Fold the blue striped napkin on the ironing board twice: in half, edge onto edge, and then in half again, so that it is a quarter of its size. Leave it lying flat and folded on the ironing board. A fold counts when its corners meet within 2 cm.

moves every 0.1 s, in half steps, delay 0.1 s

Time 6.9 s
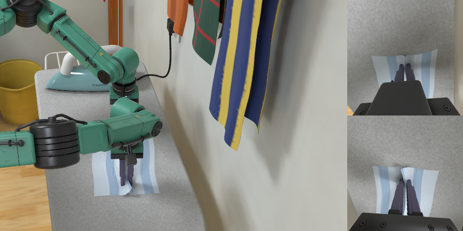C538 R483768513500600500401500490007e452681454 L478768569500600500599500510005e411678586

hold
hold
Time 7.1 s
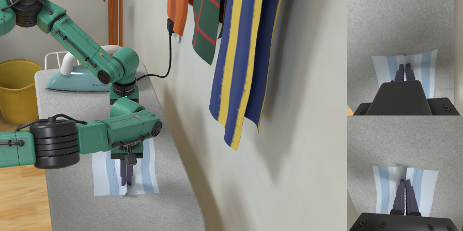C538 R483768513500600500401500490002e452681454 L478768569500600500599500510005e411678586

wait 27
R501502498 L500502500
R501496498 L500496500
R501486498 L500486500500500500495
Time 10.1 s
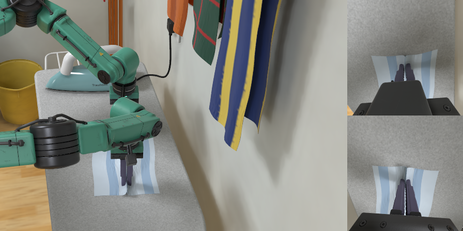C538 R483768513500600500401500490002e452681454 L478768569500600500599500510005e411678586

R498472499501498498500 L498472499
R497452498501498491500 L497454498503498492500
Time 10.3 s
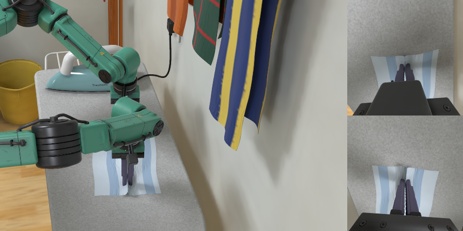C538 R484767513500600500401500490002e452680454 L478767569500600500599500510004e411678586

R499434497503496485500 L498440499503496485500e474478521
R504422498503494481500 L503432499503494481500e469482525
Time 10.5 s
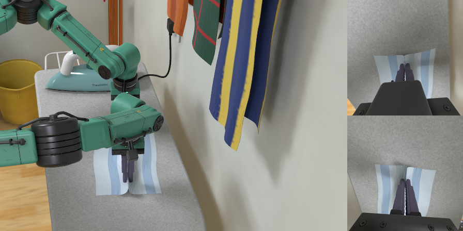C538 R484763513502600500401502489002e452677452 L479763569502600501599498511002e409675587

R513420499503494481500 L510428499504494479500e471478519
R532426495502494479500 L518428498503494478500e476474511
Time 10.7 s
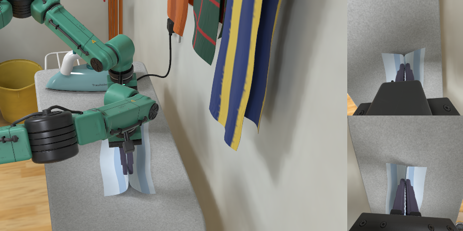C538 R485754513509600502401510487002e451672449 L479756569509600502599491513002e405673591

R551438488503494478500 L531434494503494478500
R570456485503496478500 L549448487504494479500
